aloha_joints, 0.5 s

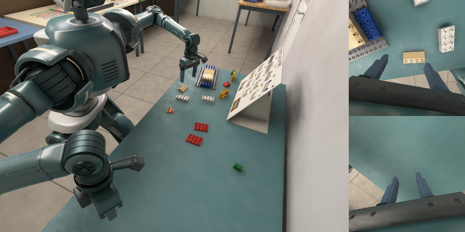R joints 119 106 -109 130 -90 101 -24, 270 -421 151, 0 0 -100, 77 -64 0, 39. L joints 84 84 -95 121 -96 82 0, 347 372 77, 0 0 -100, -60 -80 0, 82. Torso joints 323. Base. Camera 445 -595 632, -12 74 -66, 98 21 5
[1.474, 1.473, -1.654, 2.119, -1.676, 1.424, 0.006, 0.74, 2.069, 1.843, -1.905, 2.277, -1.575, 1.764, -0.416, 0.35, 0.323, 0.000, 0.000, 0.000]

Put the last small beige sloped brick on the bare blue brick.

[1.395, 1.475, -1.692, 2.179, -1.758, 1.337, 0.358, 0.74, 2.069, 1.844, -1.905, 2.278, -1.575, 1.764, -0.416, 0.35, 0.323, 0.000, 0.000, 0.000]
